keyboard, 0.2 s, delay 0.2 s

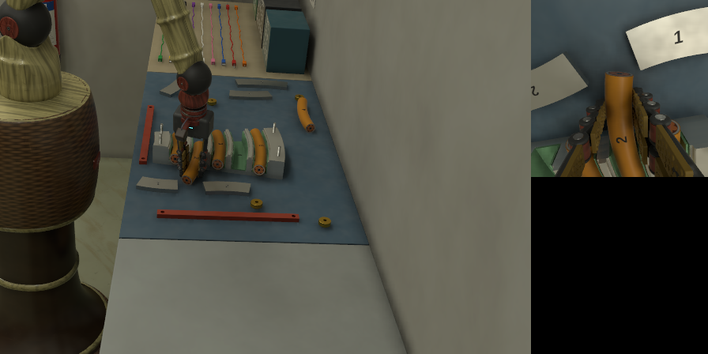R -102 905 1520, 1 99 17, -97 -3 23, 31. Base. Camera 935, 5 51 86, 100 -10 0

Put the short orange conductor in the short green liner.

> r5 w6 q1 l1 x12
